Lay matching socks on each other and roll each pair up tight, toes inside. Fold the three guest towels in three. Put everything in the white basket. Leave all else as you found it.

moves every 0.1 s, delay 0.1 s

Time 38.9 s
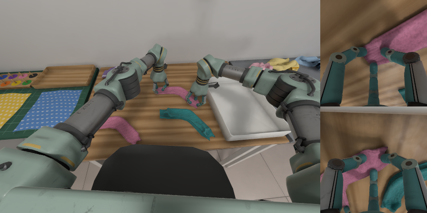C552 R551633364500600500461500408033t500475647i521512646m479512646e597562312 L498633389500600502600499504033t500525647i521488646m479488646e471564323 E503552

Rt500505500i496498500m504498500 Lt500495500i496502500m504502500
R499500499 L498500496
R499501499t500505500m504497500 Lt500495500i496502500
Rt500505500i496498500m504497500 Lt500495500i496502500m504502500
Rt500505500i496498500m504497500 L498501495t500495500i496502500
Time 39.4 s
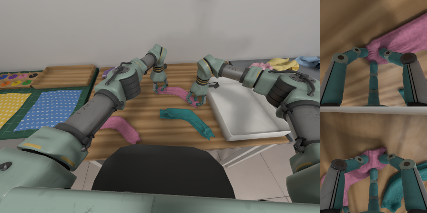C552 R552632363500600500460500408025t500480647i518511646m482511647e598561310 L499632389500600502600499503025t500520647i518490646m483490646e472563322 E503552

Rt500505500i496498500m504498500 Lt500495500i496502500m503502501
R499502498t500505500i496497500m504498500 Lt500495500i496503500m503502501
Rt500505500i496497500m504498500 Lt500495500i496502500m503502500
Rt500505500i496497500m504498500 Lt500495500i496502500m504502500
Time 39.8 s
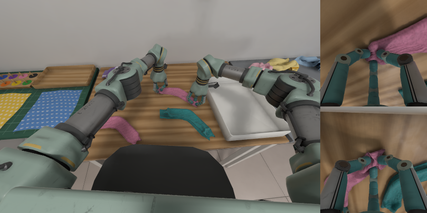C552 R552632363500600501460500408015t500486647i514508646m486508647e598561310 L499632389501600502600499503015t500515647i514492647m486492646e472563322 E503552

Rt500505500i496498500m504498500 Lt500495500i496502500m504502500
Rt500505500i496498500m504498500 Lt500495500i496503500
Rt500505500i496497500m505498500 Lt500495500i496503500m504502500
R500502499t500506500i495497500m505497500 Lt500494500i495503500m504503500
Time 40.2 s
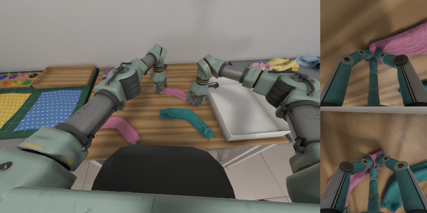C552 R552632363500600501460500408007t500491647i510506647m489506647e598561310 L499632389501600502600499503006t500510647i510494647m490494646e472563323 E503552

R500502498t500501499i495496499m501499499 Lt500499499i495503499m504503500
R500502498i494496499 Li494504499m505504500
Rt500507497i493496496m507496496 L497502496t500496498i497502498m503502498
Rt500513495i488493493m514492493 L498501496t500489496i491505495m508505495
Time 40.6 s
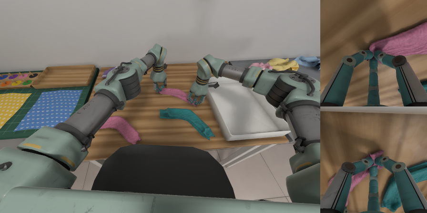C552 R552632363500600501460500408006t500491648i509505648m489506648e598561311 L499632389501600502600499503004t500510648i508496648m491495648e472563323 E503552

Rt500518492i483490488m520489489 Lt500484493i485508490m514508490
Rt500517491i481488487m520488488 Lt500482491i481511487m518510488
R499501498
hold
hold
